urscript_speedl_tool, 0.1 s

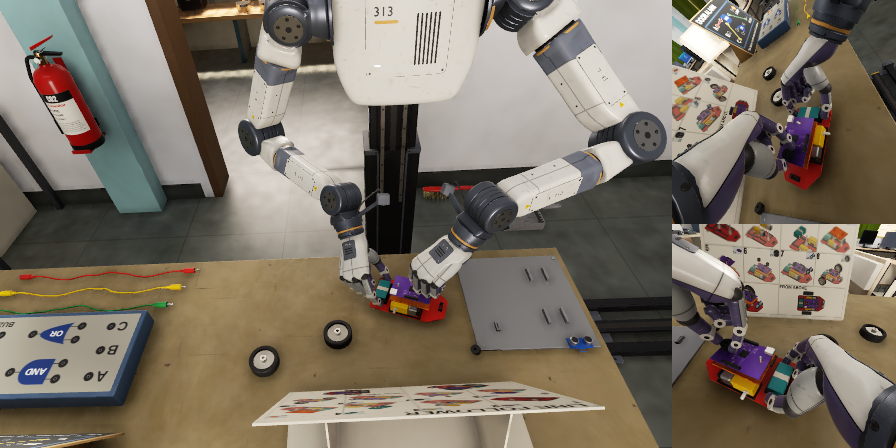R 53 747 551, 51 84 -17, -28 -3 -96, 33, tips 21 14 124, 16 81 125, 6 44 73, -10 40 65, -22 40 58. L 145 702 518, 3 100 0, 93 -3 38, 0, tips 3 -37 124, 27 -57 125, 6 -45 70, -10 -41 62, -22 -40 56. Base. Camera 771, -5 70 72, 100 7 0

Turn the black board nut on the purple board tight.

speedl(in_tool([0.000, 0.000, 0.000, 0.00, 0.00, 0.00]), a=5) # right
rq_move(171) # right
set_thumb([0.000, 0.000, 0.000]) # right
set_index([0.000, 0.000, 0.000]) # right
set_middle([0.000, 0.000, 0.000]) # right
set_ring([0.000, 0.000, 0.000]) # right
set_little([0.000, 0.000, 0.000]) # right
speedl(in_tool([0.000, 0.000, 0.000, 0.00, 0.00, 0.00]), a=5) # left
rq_move(243) # left
set_thumb([0.032, 0.024, -0.001]) # left
set_index([-0.038, -0.037, 0.000]) # left
set_middle([0.000, 0.000, 0.000]) # left
set_ring([0.000, 0.000, 0.000]) # left
set_little([0.000, 0.000, 0.000]) # left
set_base([0.000, 0.000, 0.00])
